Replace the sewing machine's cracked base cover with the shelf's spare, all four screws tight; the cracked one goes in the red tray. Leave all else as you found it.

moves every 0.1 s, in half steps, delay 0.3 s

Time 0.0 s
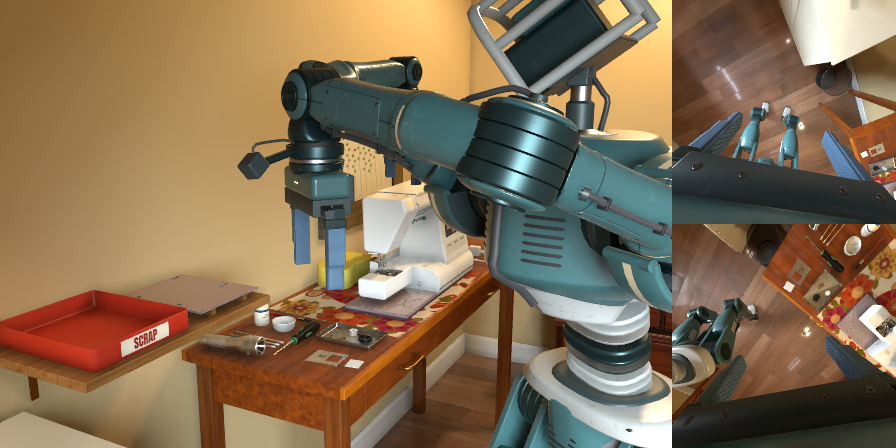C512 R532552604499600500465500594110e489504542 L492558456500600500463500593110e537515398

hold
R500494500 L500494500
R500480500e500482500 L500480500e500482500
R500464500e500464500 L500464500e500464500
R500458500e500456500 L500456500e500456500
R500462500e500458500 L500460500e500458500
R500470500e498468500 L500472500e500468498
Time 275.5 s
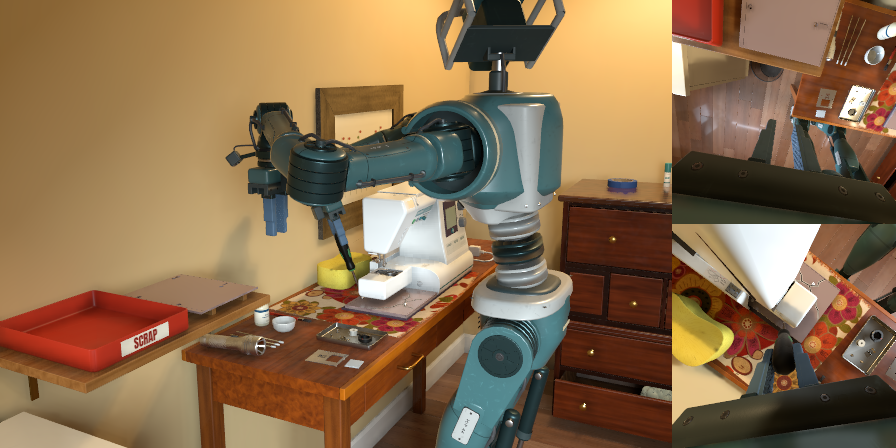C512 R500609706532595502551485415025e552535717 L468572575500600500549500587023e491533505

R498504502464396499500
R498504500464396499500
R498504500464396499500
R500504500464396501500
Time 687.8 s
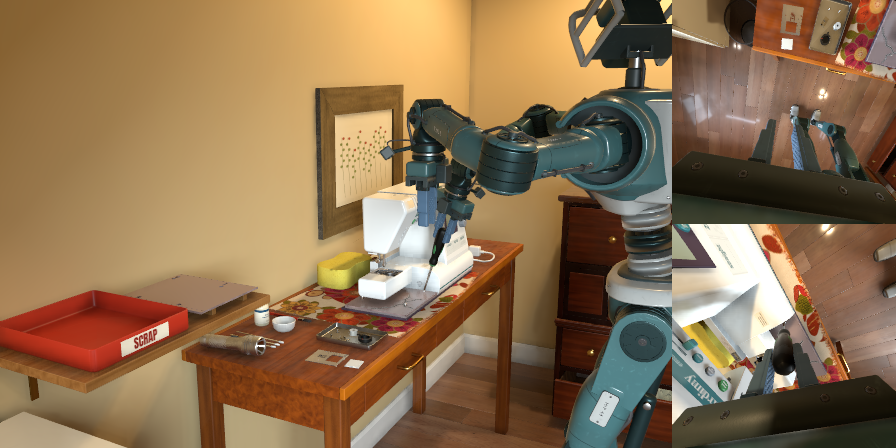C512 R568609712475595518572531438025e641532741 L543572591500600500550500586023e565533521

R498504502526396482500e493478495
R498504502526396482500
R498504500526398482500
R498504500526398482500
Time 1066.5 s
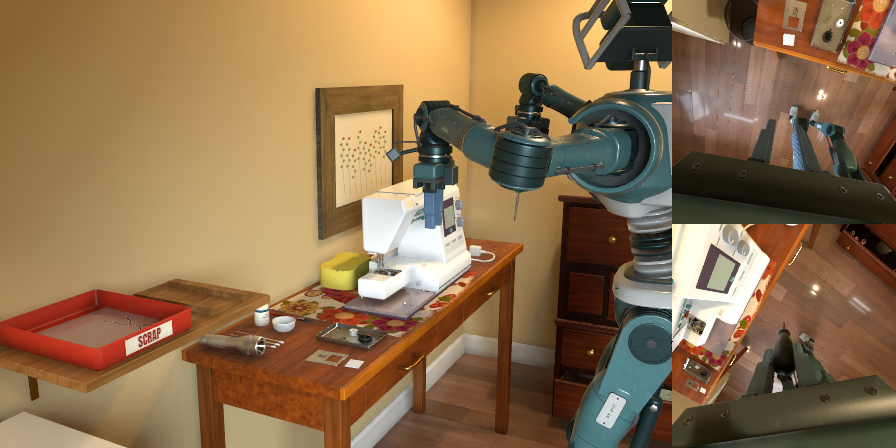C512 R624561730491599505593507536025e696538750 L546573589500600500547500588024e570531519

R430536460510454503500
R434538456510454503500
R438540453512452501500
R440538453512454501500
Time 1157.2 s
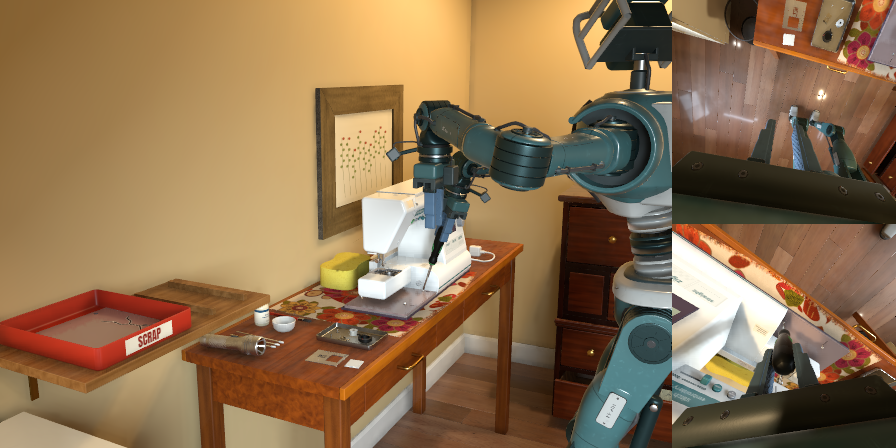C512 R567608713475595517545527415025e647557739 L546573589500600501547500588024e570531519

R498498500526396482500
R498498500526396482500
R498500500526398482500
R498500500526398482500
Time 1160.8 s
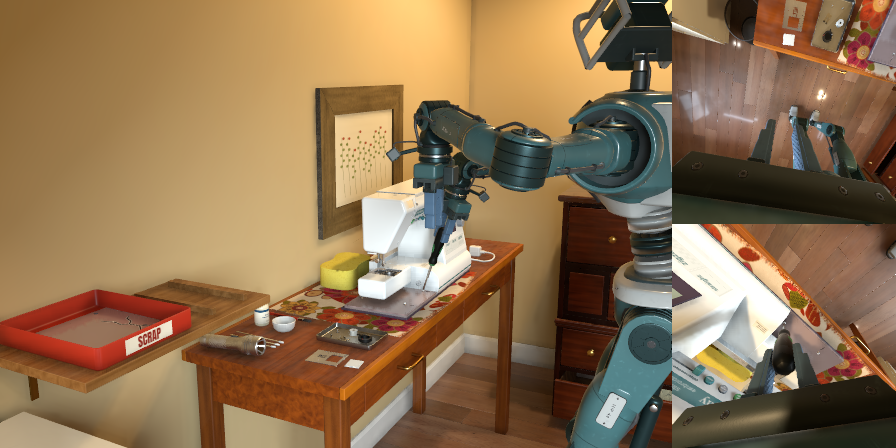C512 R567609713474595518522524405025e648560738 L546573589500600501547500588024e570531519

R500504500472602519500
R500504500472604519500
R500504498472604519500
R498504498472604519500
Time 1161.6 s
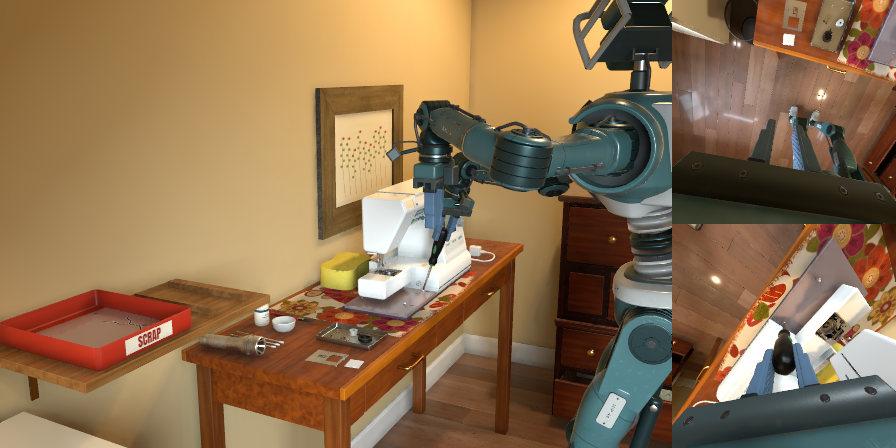C512 R567608713474595518405478479025e648573732 L546573589500600501547500588024e570531519

R500504500473596516500
R500500500483562510500
R500496500494516501500
R502496500509460491500
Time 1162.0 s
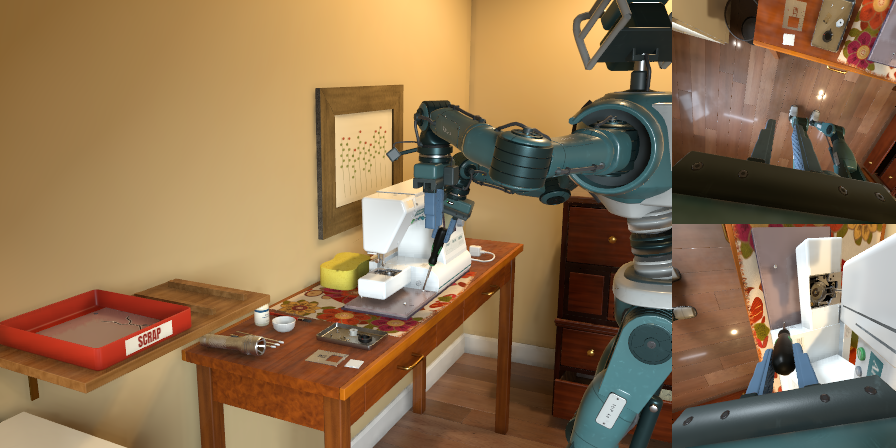C512 R567608713474595518422468553025e648578728 L546573589500600501547500588024e570531519

R502498500521418484500
R502500500524400482500
R502500500526398482500
R502500500526398482500
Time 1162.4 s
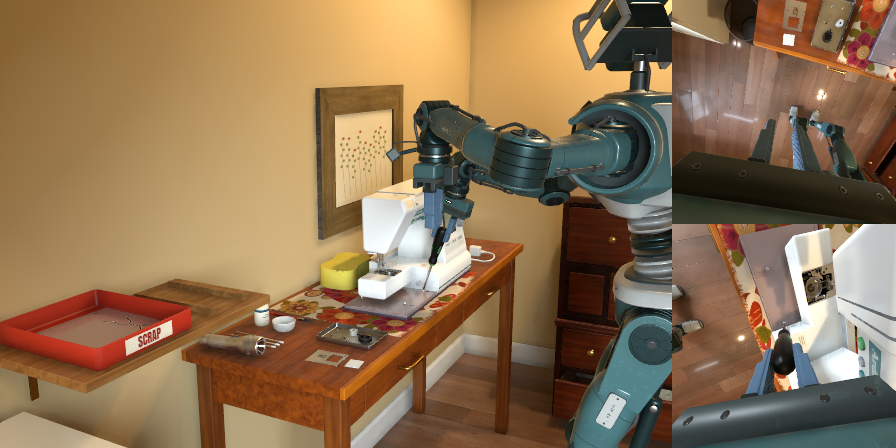C512 R567608713474595517415469542025e648577729 L546573589500600501547500588024e570531519

R502498500526396482500
R500498502526396482500
R500500500526398482500
R500500500526398482500
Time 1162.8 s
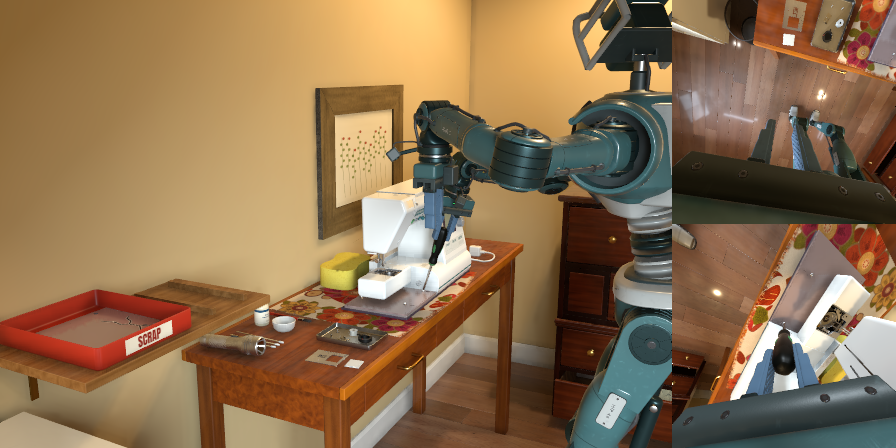C512 R567608713474595517412484456025e648568735 L546573589500600501547500588024e570531519

R502500502526396482500
R502498502526396482500
R500498502526398482500
R500498502526398482500
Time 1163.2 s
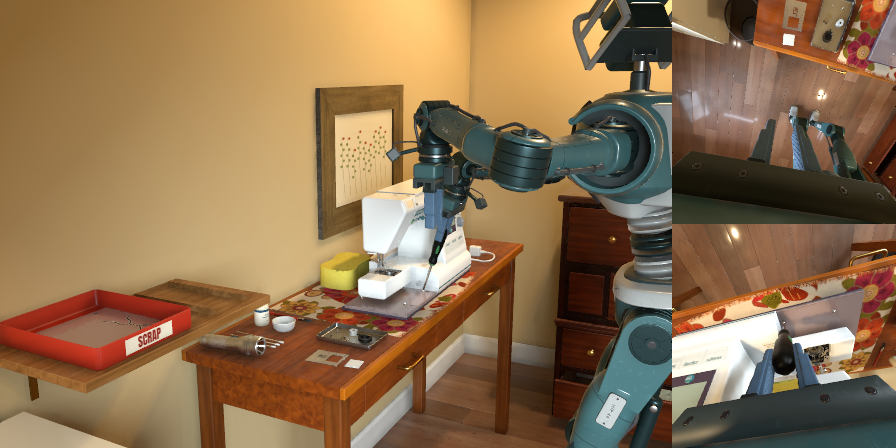C512 R567608713475595517468509406025e648562738 L546573589500600501547500588024e570531519

R500500502526398482500
R498500500526396482500
R498498500526396482500
R498498500526398482500
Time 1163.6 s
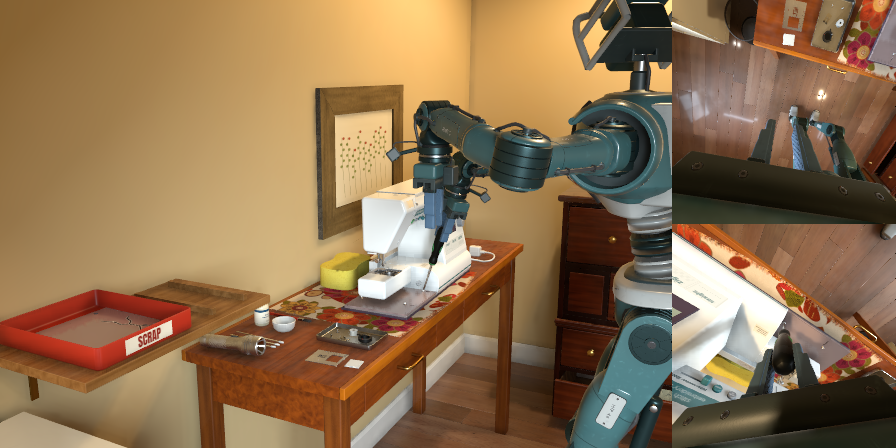C512 R567608713475595517536526410025e647557739 L546573589500600501547500588024e570531519

R498498500526398482500
R500498500526396482500
R500498500526396482500
R498500500526398482500
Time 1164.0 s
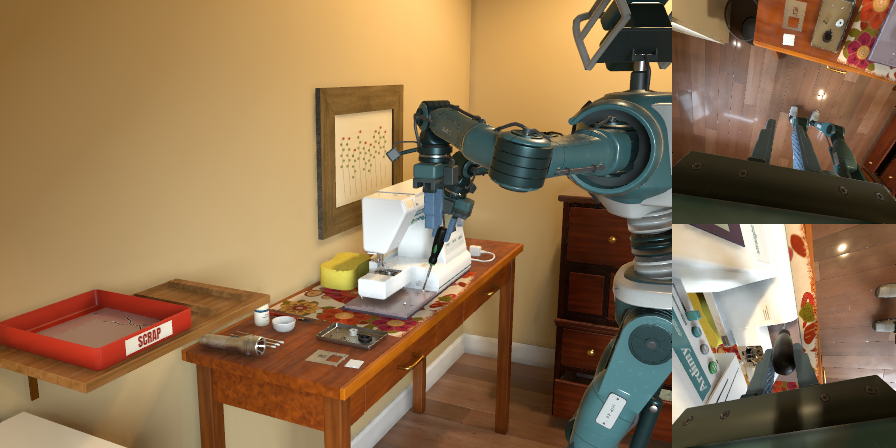C512 R567608714475595517593529477025e646550741 L546573589500600501547500588024e570531519

R498500500526398482500
R498500500526398482500
R498500500526396482500
R500498498526396482500e494472501
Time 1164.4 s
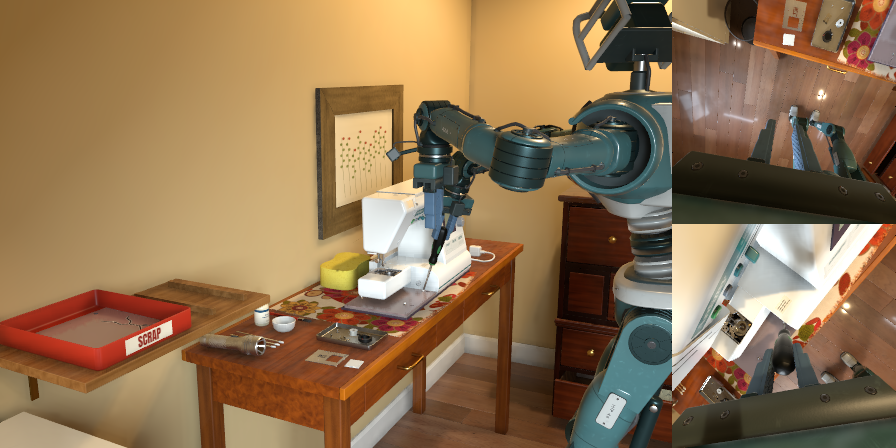C512 R567608714475595517583513554025e645546741 L546573589500600501547500588024e570531519

R500498498528398481500
R500500498528398481500
R500500498524404482500
R498502500515440489500
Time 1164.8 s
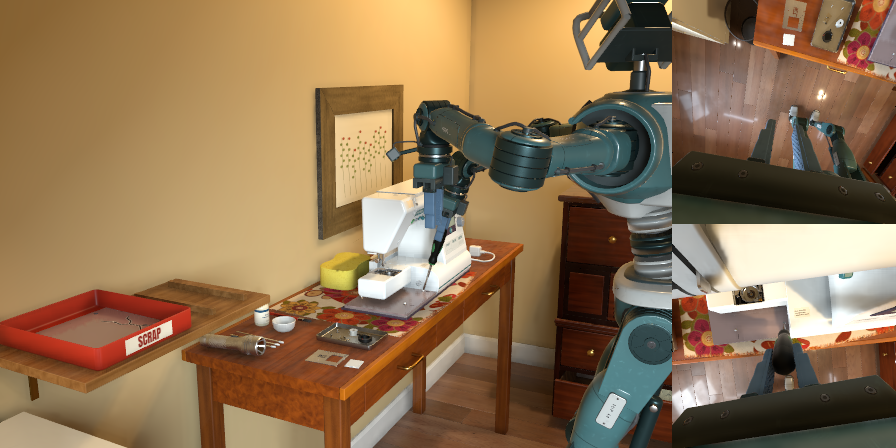C512 R567608713475595517521488597025e644540741 L546573589500600501547500588024e570531519

R498506502
hold
R500504500500500500500
hold
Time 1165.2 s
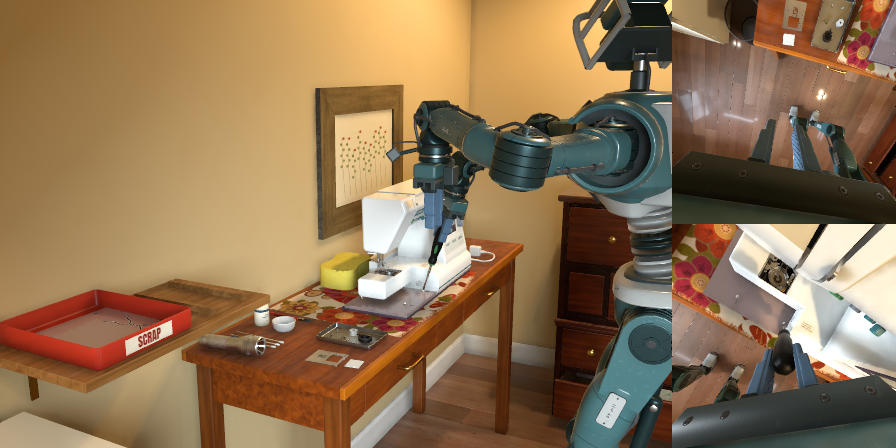C512 R566608713475595517475477594025e643538741 L546573589500600501547500588024e570531519

hold
R500504500489544509500
R502504500477586516500
R502504502474602518500
R500504502472604519500
R500504502472604519500
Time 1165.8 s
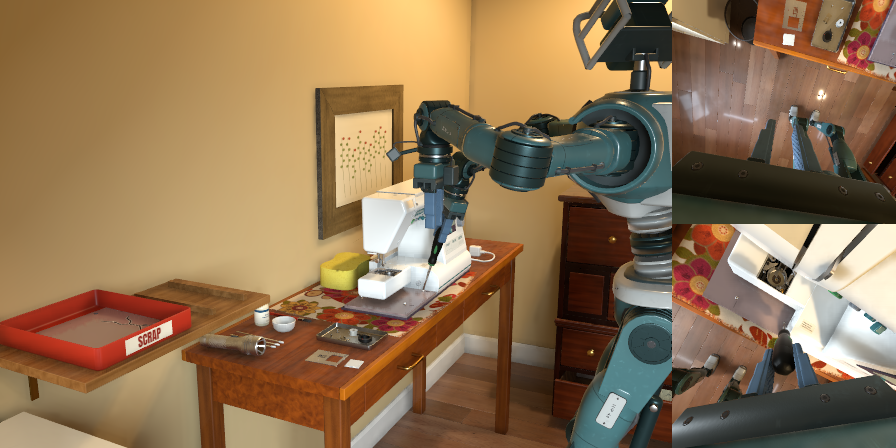C512 R567608713474595518497481598025e643540741 L546573589500600501547500588024e570531519

R502504502472604519500
R502504502472604519500
R502504502472604519500
R502504500472604519500
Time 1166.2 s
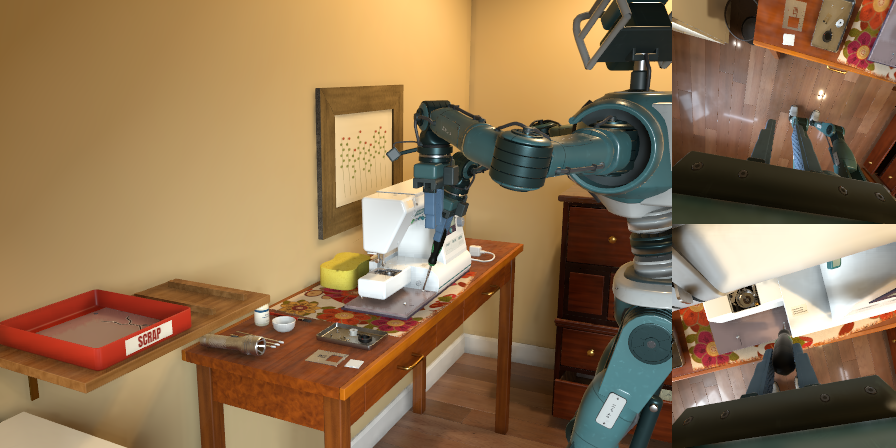C512 R567608713475595518560501580025e644543741 L546573589500600501547500588024e570531519

R502504500472604519500
R502504500472604519500
R502506500472604519500e506520497
R502506498472604519500
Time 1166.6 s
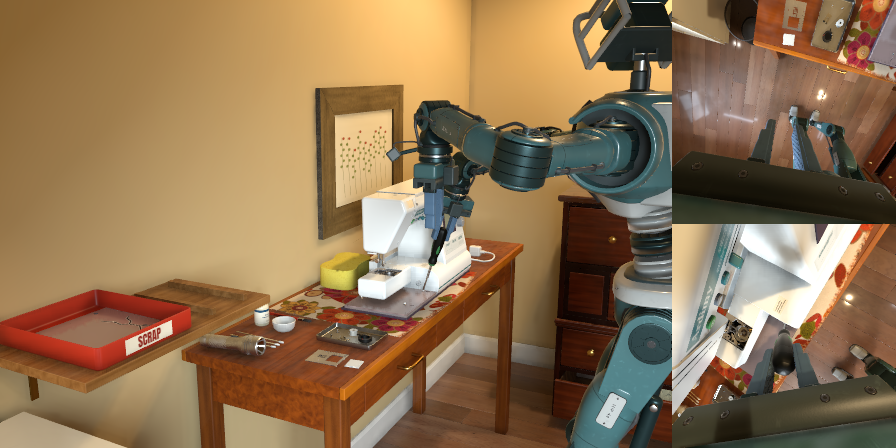C512 R567608714474595518596524513025e646549741 L546573589500600501547500588024e570531519

R502506498472604519500
R500504498472604519500
R500504498472604519500
R500504498472604519500
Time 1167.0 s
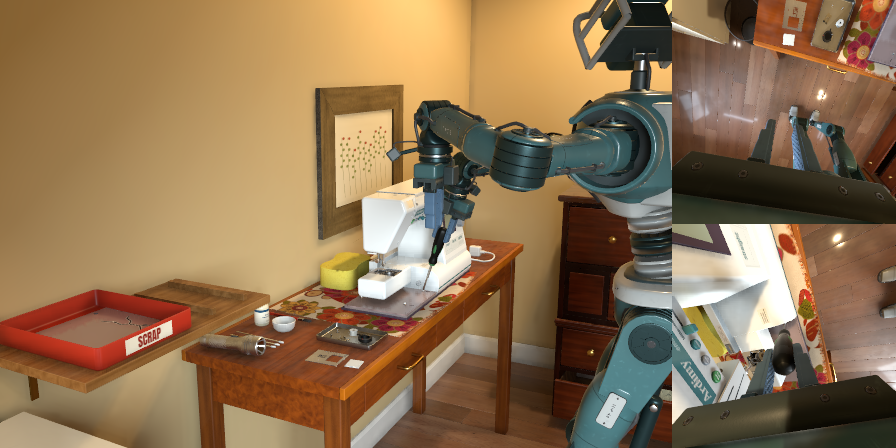C512 R567609714474595518565531431025e647555740 L546573589500600501547500588024e570531519

R500504498472604519500
R500504498472604519500
R500504498472602519500
R500504498472602519500
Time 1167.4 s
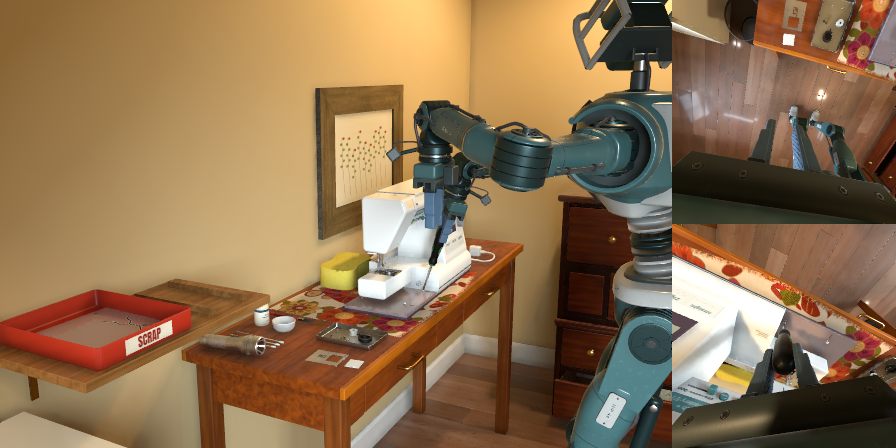C512 R567609713474595518502519402025e648559739 L546573589500600501547500588024e570531519

R498504498471604517500
R498504498471604517500
R500504500472602519500
R500504500472602519500
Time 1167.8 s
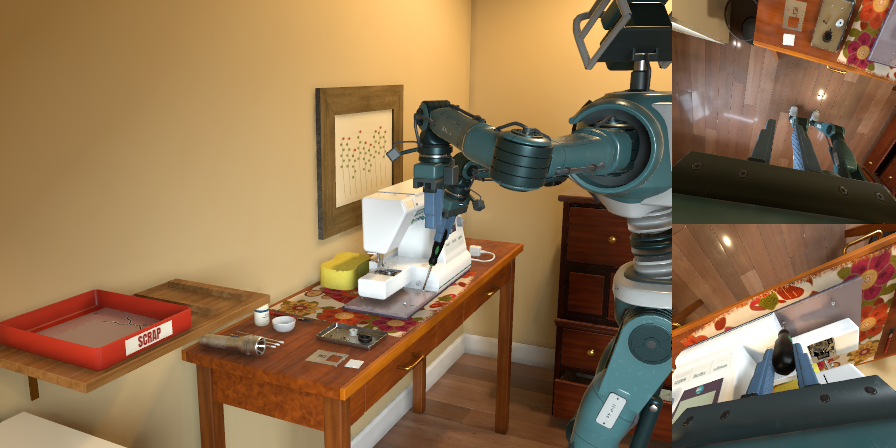C512 R567609713474595518431495427025e648566736 L546573589500600501547500588024e570531519

R498504500471604517500
R498504500471604517500
R500504500473596516500
R500500500483560510500
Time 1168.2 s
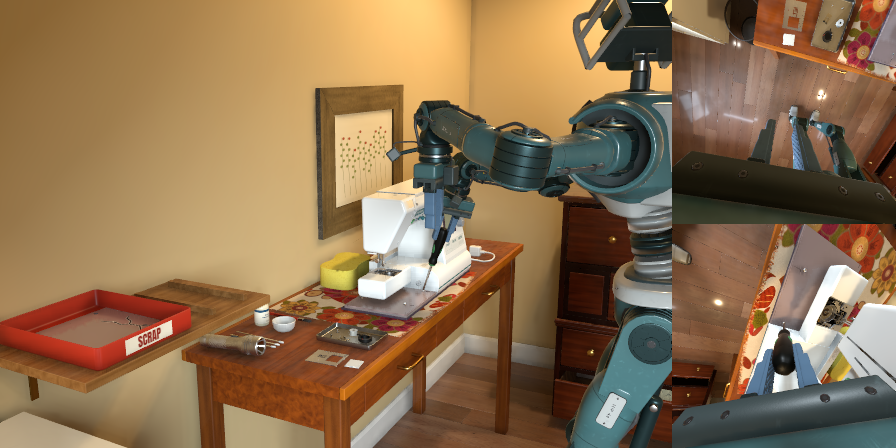C512 R567609713474595518404472508025e648574731 L546573589500600501547500588024e570531519

R500498500494514501500
R502496500509460491500
R502498498521418484500
R502498498524400482500
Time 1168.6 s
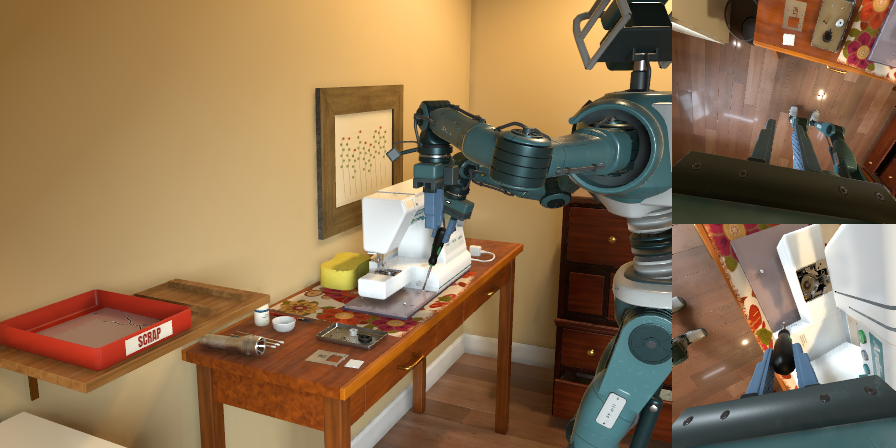C512 R566608713474595517427469561025e648579727 L546573589500600501547500588024e570531519

R502500500526398482500
R502500500526398482500
R502500500526398482500
R500500500526396482500
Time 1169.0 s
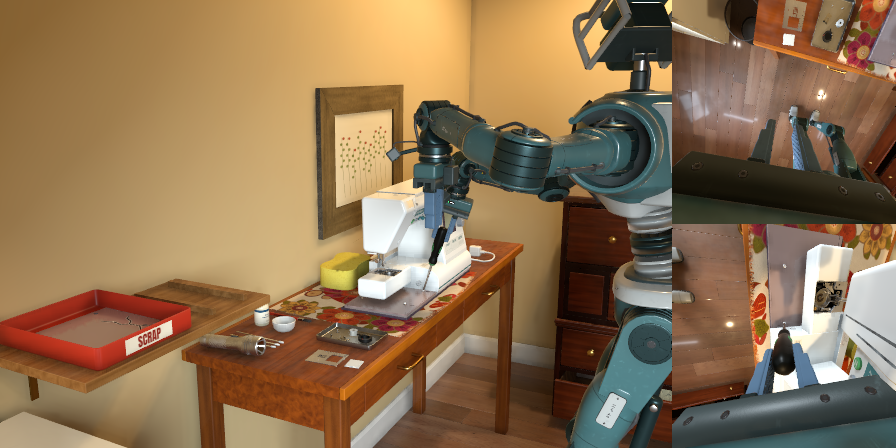C512 R567608713475595517404474504025e648572732 L546573589500600501547500588024e570531519

R500498502524396482500
R500498502524398482500
R502500500526398482500
R502500502527396484500
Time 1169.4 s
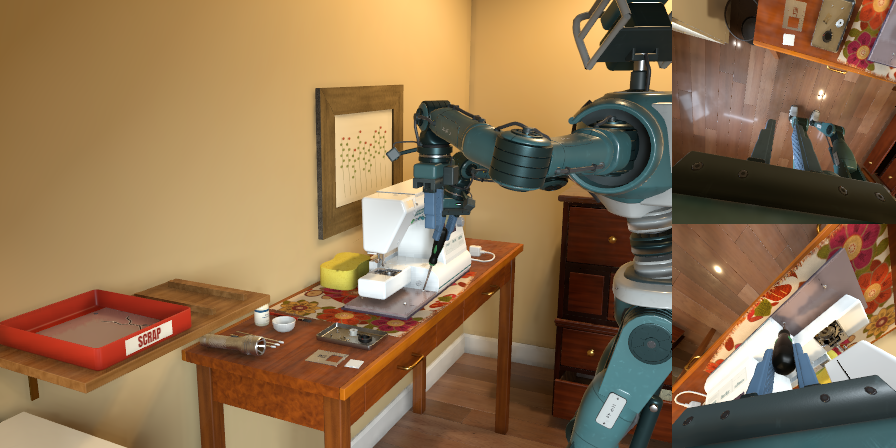C512 R567608713475595517428493431025e648565736 L546573589500600501547500588024e570531519

R500500502526396482500
R498498502526398482500
R498498502528398481500
R500498502527398484500
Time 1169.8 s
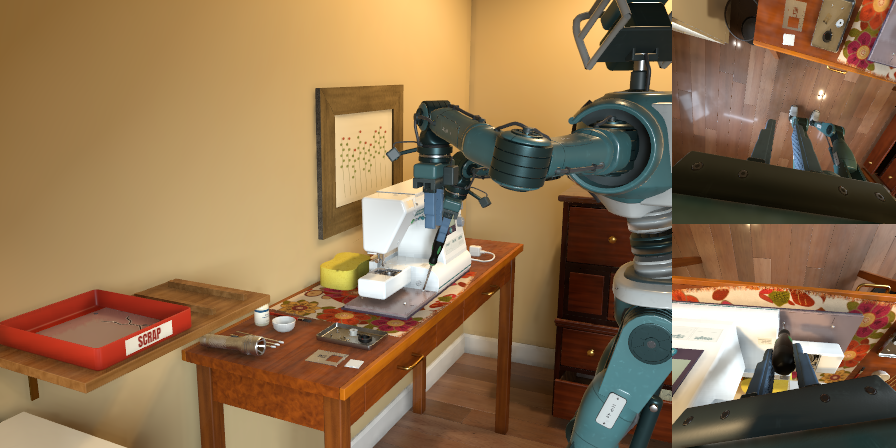C512 R568608713474595516498516401025e648559739 L546573589500600501547500588024e570531519

R500500502526398482500
R498498500526396482500
R498498500526396482500
R498500500526398482500
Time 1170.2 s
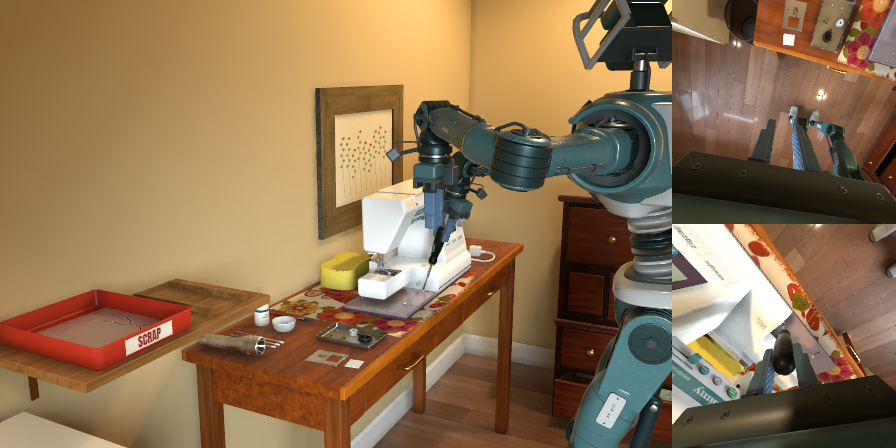C512 R567608714475595517561529426025e647554740 L546573589500600501547500588024e570531519

R498500500526398482500
R498498500526396482500
R500498498526396482500
R500500498526398482500
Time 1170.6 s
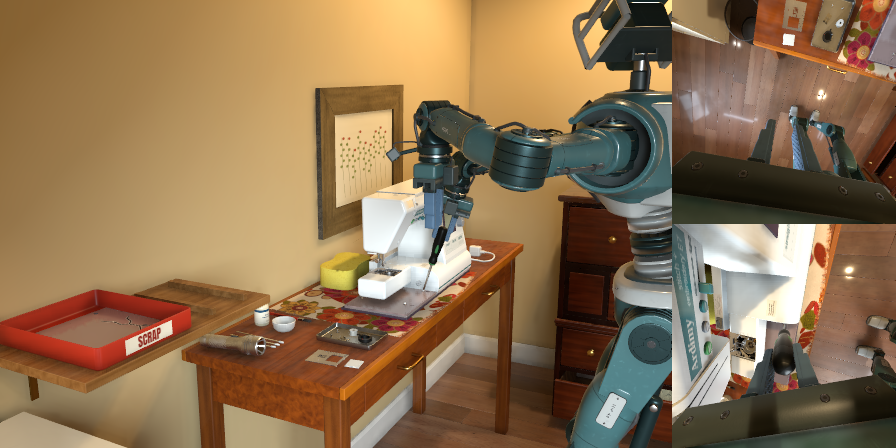C512 R567608714475595517596526497025e646549741 L546573589500600501547500588024e570531519

R498500498526398482500
R498500500526396482500
R500500500528396481500
R500500498528398481500e492472499
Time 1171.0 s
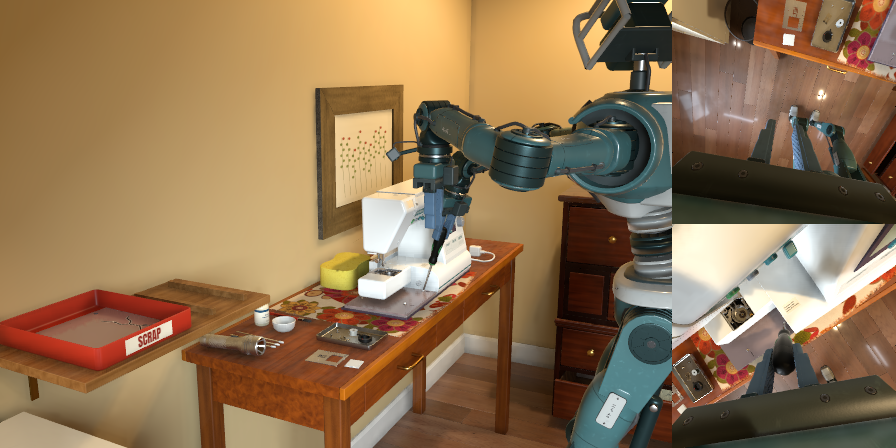C512 R567608713475595517565504576025e644543741 L546573589500600501547500588024e570531519

R500500498525404484500
R498502500515440489500
R498506502
hold
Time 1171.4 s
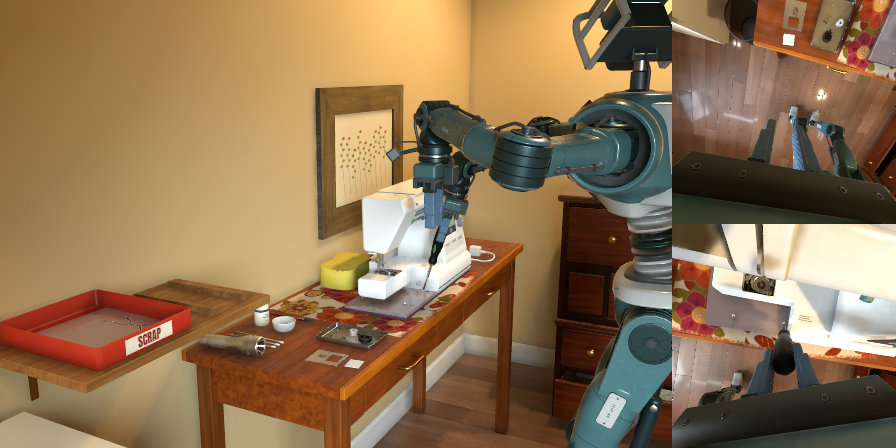C512 R567608713475595517502483598025e643540741 L546573589500600501547500588024e570531519

R500504500500500500500
hold
hold
R500504500489544509500
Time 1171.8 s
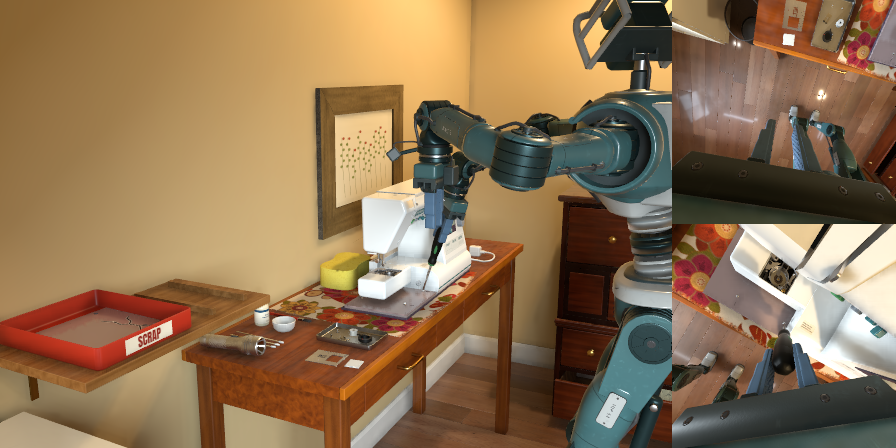C512 R566609713475595517475477594025e642538741 L546573589500600501547500588024e570531519

R502504500477586516500
R502504502474602518500
R502504502472604519500
R502504502472604519500
R502504502472604519500
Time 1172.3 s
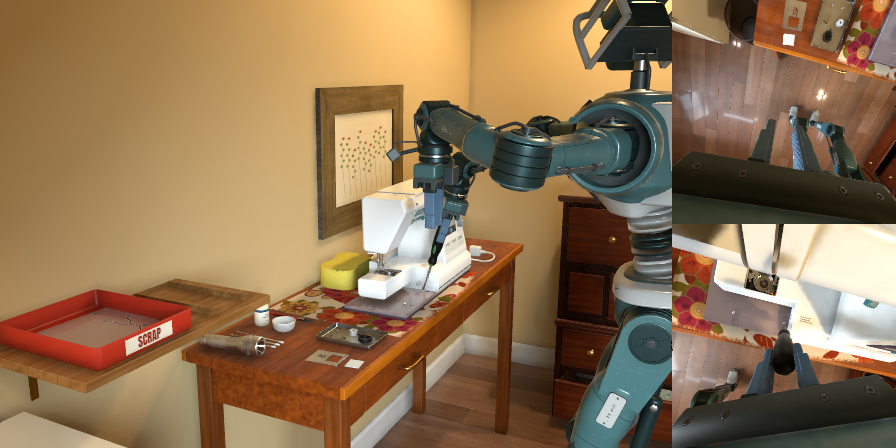C512 R567609713474595518525489596025e643541741 L546573589500600501547500588024e570531519

R502504502472606519500
R502504502472606519500
R502504500472604519500
R502504500472604519500
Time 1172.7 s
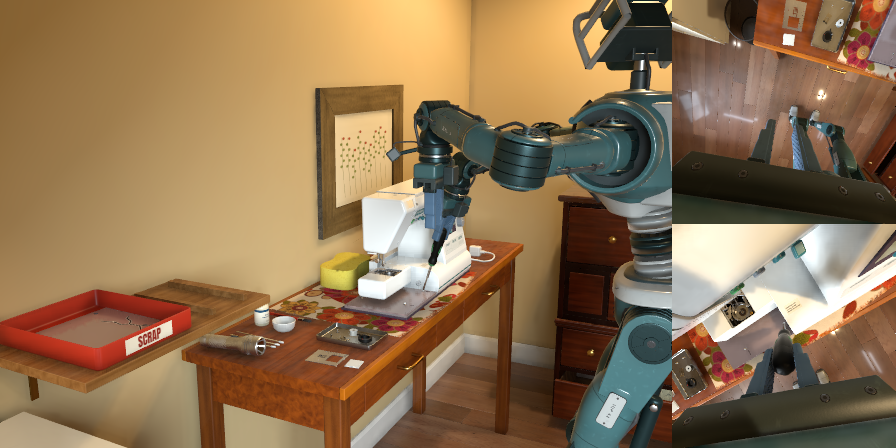C512 R567609714474595518580511559025e644545741 L546573589500600501547500588024e570531519

R502506500472604519500
R502504500472604519500
R502504500472604519500
R500504498472604519500
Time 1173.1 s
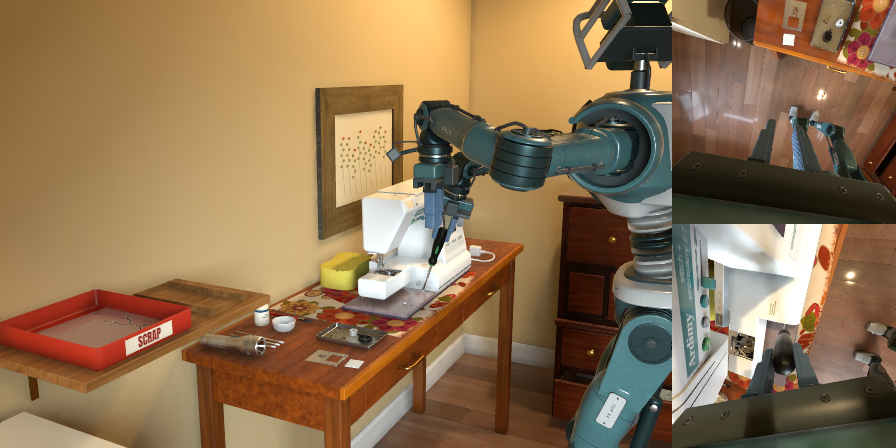C512 R567609714474595518592530473025e646551741 L546573589500600501547500588024e570531519

R500506498472602519500e503524494
R500506498472602519500
R500506498472604519500
R500506498472604519500
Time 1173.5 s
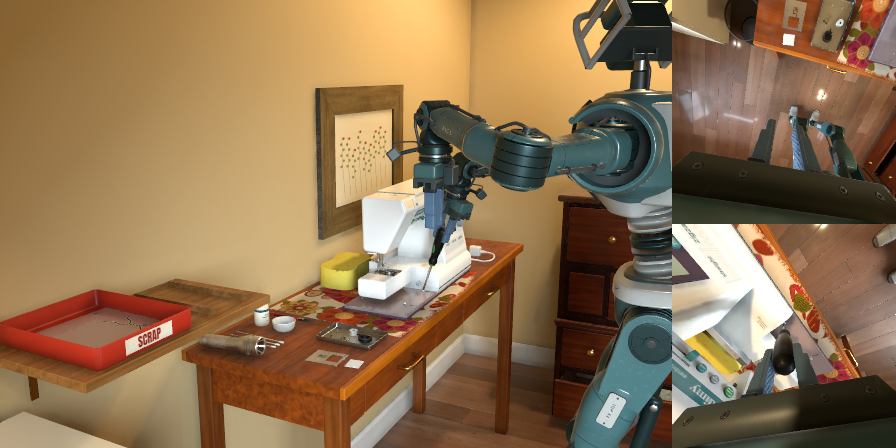C512 R567609713474595518541527413025e647557739 L546573589500600501547500588024e570531519

R500504498472604519500
R500504498472604519500
R498504498472602519500
R498504498472602519500
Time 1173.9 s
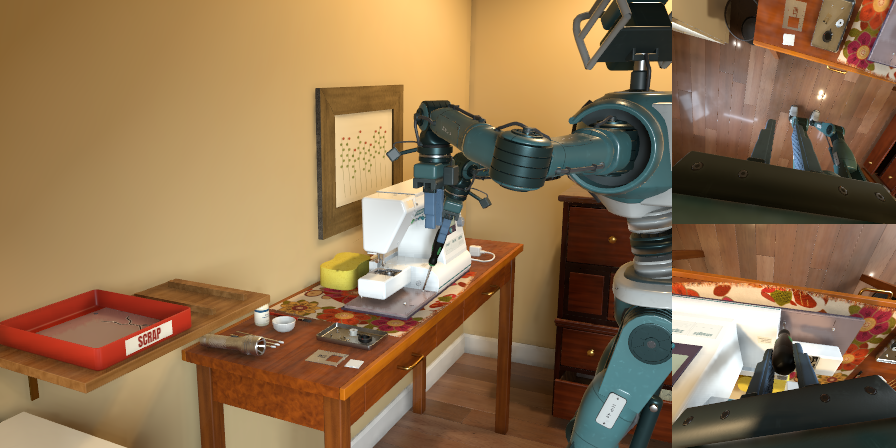C512 R567609713474595518464508407025e648563737 L546573589500600501547500588024e570531519

R498504500472604519500
R498504500472604519500
R498504500472604519500
R500504500472602519500
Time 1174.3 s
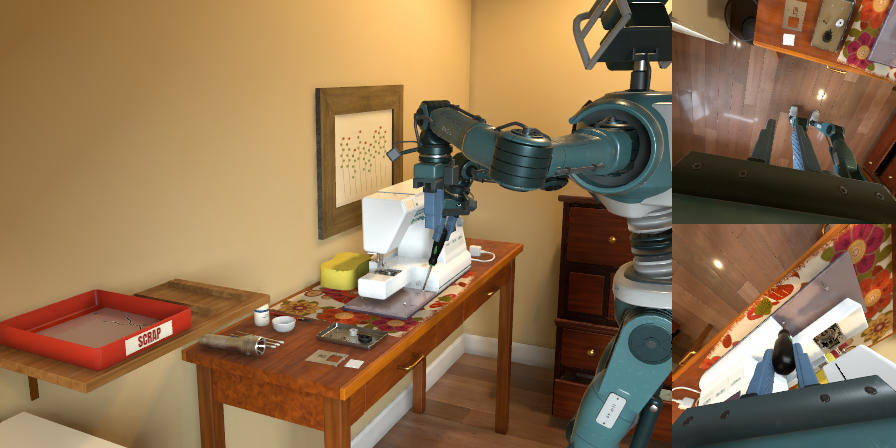C512 R567609713474595518414486451025e648568735 L546573589500600501547500588024e570531519

R500504500471602517500
R498504500473596516500
R500500500483560510500e499514488
R500498500494514501500
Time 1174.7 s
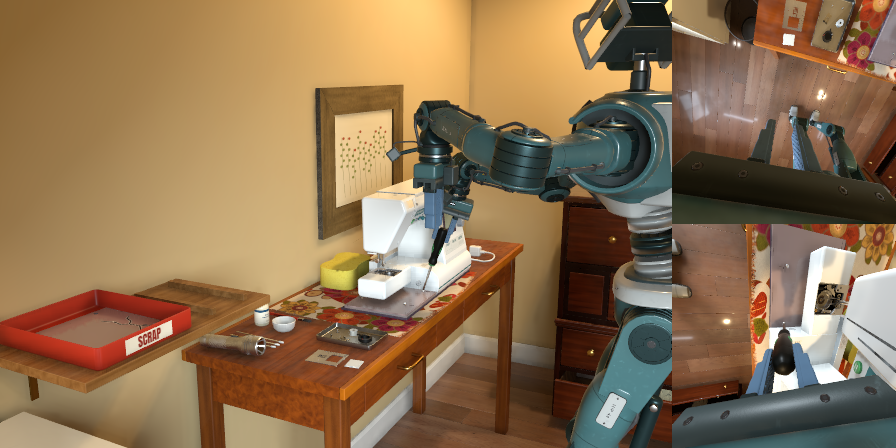C512 R567609713474595518409470528025e649575730 L546573589500600501547500588024e570531519

R502496500507460491500
R502498498521418484500
R502498498526400482500
R502500500526398482500
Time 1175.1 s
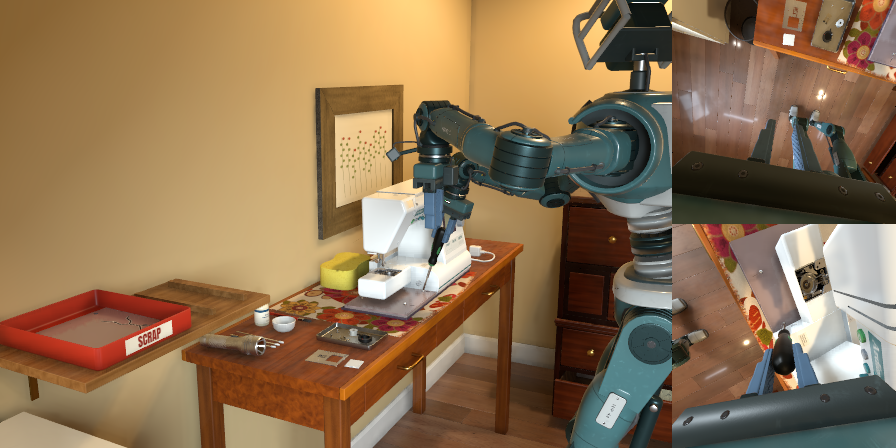C512 R567608713474595517419469550025e648577729 L546573589500600501547500588024e570531519

R502500500524398482500
R502500500524398482500
R502500500526398482500
R502500500526396482500
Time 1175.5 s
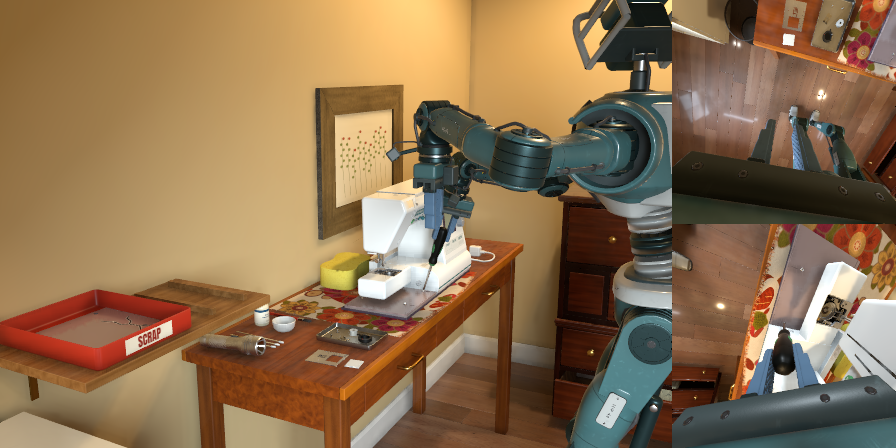C512 R567608713475595517406479474025e648570734 L546573589500600501547500588024e570531519

R500498502526396482500
R500498502526398482500
R500498502526398482500
R500498502526396482500
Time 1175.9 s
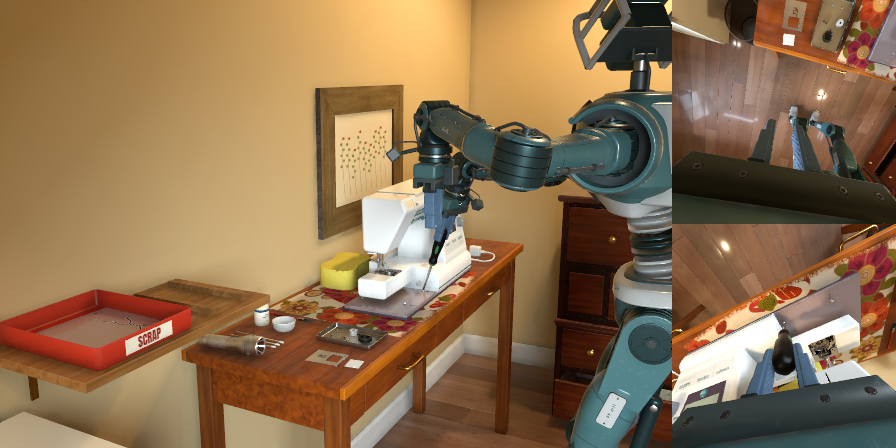C512 R567608713474595517451502413025e648563737 L546573589500600501547500588024e570531519

R500500502526396482500
R500500502526398482500
R498500502526398482500
R498500502526398482500
